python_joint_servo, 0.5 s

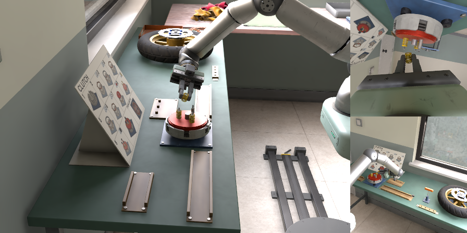R joints 7 55 -14 83 75 93 23, 628 52 123, 2 95 -32, -96 -7 -27, 17. Torso joints 487. Base. Camera 586 1380 700, 5 -90 -44, -100 -6 2
arm.servo_j([0.115, 0.959, -0.236, 1.440, 1.316, 1.621, 0.399])
arm.gripper.move(0.017)
torso.move(0.487)
base.move(0.000, 0.000, 0.000)

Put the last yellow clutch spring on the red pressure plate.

arm.servo_j([0.140, 0.996, -0.180, 1.516, 1.373, 1.715, 0.557])
arm.gripper.move(0.014)
